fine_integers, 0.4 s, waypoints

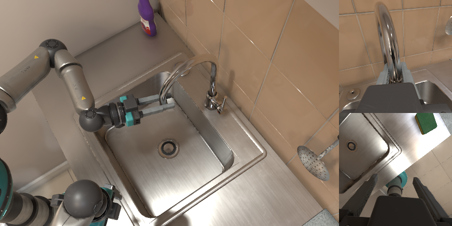R 399 29 260, 0 0 -100, 0 -100 0, 80. L 464 377 233, 84 51 -18, 51 -86 0, 23. Camera 619 -32 1073, -16 40 -90, 97 21 -7
39939,2884,25957,-31409,5,6,8000,46362,37725,23324,-20998,-5843,-17559,2297

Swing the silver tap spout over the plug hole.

39961,2894,25937,-31415,6,2,8000,46213,38028,23355,-20987,-5907,-17514,6396
